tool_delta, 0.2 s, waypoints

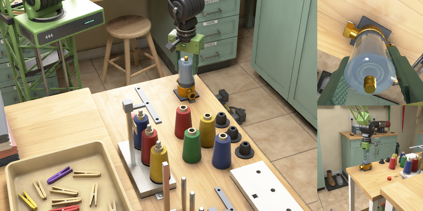R 63 831 1317, 0 100 0, -89 0 45, 54. Base. Camera 930, -2 60 80, 100 4 0

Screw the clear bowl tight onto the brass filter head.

R501501500500500502513 B500500500
